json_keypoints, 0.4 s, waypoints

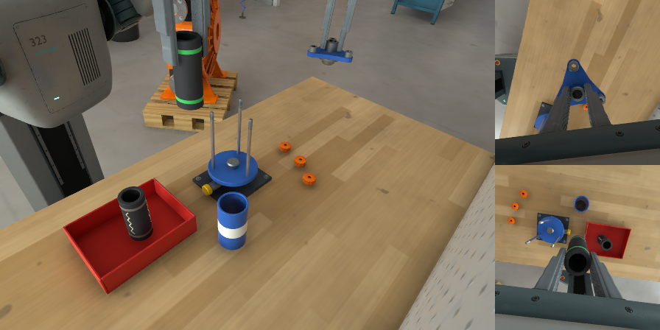R 530 -95 360, -1 0 -100, -34 -94 0, 43. L 680 283 283, 0 0 -100, 98 18 0, 27. Camera 797 -474 541, -28 69 -66, 91 42 5
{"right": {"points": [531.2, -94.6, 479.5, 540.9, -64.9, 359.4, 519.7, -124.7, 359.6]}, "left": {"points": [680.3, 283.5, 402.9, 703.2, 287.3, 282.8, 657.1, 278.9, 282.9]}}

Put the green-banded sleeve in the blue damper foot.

{"right": {"points": [553.0, 8.7, 464.3, 563.3, 38.2, 344.4, 542.5, -20.4, 344.3]}, "left": {"points": [679.7, 284.1, 405.2, 689.8, 285.5, 285.2, 669.7, 281.9, 285.2]}}
